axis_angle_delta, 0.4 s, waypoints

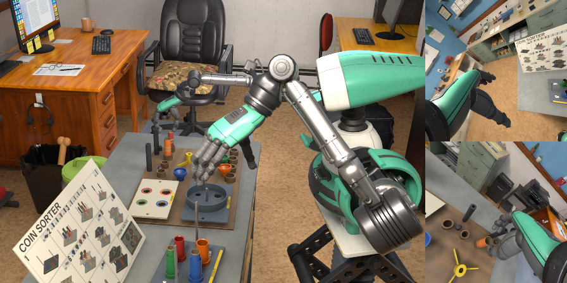R 517 -578 142, -1 1 -100, 98 -18 -1, 38, tips 15 21 124, 24 73 126, 7 74 125, -10 40 66, -21 39 59. L 425 330 481, 0 -1 -100, -96 -26 0, 96, tips 15 12 123, 21 -106 124, 4 -106 125, -13 -107 122, -28 -104 102. Base. Camera 548 1185 977, -10 -89 -45, -99 11 1

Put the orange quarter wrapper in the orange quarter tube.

right position: -0.2 -0.7 -5.2; rotation: -0.71 -0.70 0.05 0.5; gripper: 3.8; thumb: 0.0 0.0 0.0; index: 0.0 0.0 0.0; middle: 0.0 0.0 0.0; ring: 0.0 0.0 0.0; little: 0.0 0.0 0.0
left position: 0.0 0.0 0.0
base: 0.0 0.0 0.0
